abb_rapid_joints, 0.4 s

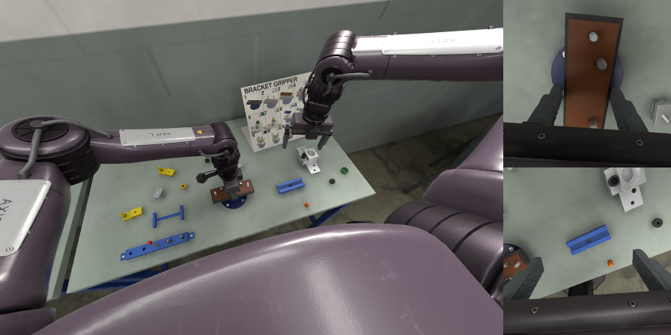R joints 133 58 -136 115 -74 15 -20, 431 -302 233, 0 0 -100, -33 -94 0, 110. L joints 89 4 -112 88 -68 -1 84, 421 -34 73, 0 0 -100, 100 0 0, 59. Torso joints 800. Base. Camera 123 -23 677, 52 -16 -84, -30 -96 0
T_ROB_R: MoveAbsJ [133.1,58.3,-136.0,115.4,-73.8,15.5,-20.0], vmax, fine, tool0;
T_ROB_R: g_MoveTo 110.0;
T_ROB_L: MoveAbsJ [88.7,4.3,-112.0,87.9,-67.6,-0.7,83.6], vmax, fine, tool0;
T_ROB_L: g_MoveTo 58.7;
Set_torso [799.6];
Set_base [0.0,0.0,0.0];

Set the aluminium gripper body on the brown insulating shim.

T_ROB_R: MoveAbsJ [132.0,58.7,-136.2,114.2,-73.5,14.8,-17.9], vmax, fine, tool0;
T_ROB_L: MoveAbsJ [88.9,4.6,-111.7,88.2,-67.8,-0.5,83.6], vmax, fine, tool0;
Set_base [0.0,0.1,0.0];
